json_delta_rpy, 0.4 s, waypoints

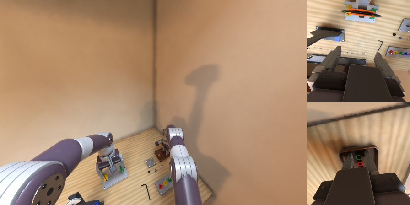R 533 -408 18, -1 0 -100, -100 -9 1, 32. L 414 15 249, 0 0 -100, 0 -100 0, 94. Base. Camera 26 -42 820, 80 -39 -45, -44 -90 0

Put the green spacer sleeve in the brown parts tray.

{"right": {"position": {"x": -0.2, "y": -0.6, "z": 17.0}, "rotation": {"roll": -0.2, "pitch": 0.1, "yaw": 0.0}}, "left": {"rotation": {"roll": -0.1, "pitch": 0.0, "yaw": 0.0}}, "base": {"forward": 0.1, "left": -0.1, "turn_left": 0.0}}
